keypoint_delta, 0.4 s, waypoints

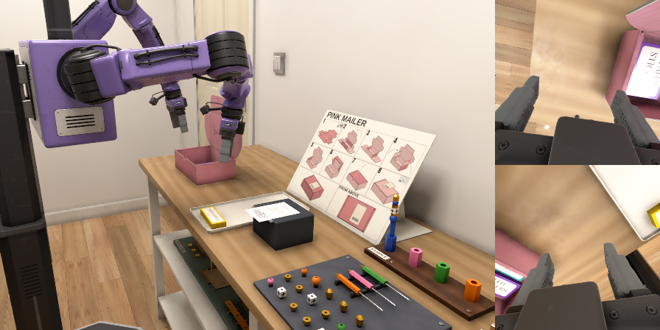R -68 342 1192, -15 99 -3, -9 -4 -100, 66. L -276 332 1579, 15 99 8, 47 0 -88, 94. Base. Camera 474, 0 30 95, 100 0 0

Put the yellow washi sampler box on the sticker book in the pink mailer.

R468525429575507467499498494 L500500500 B500500500
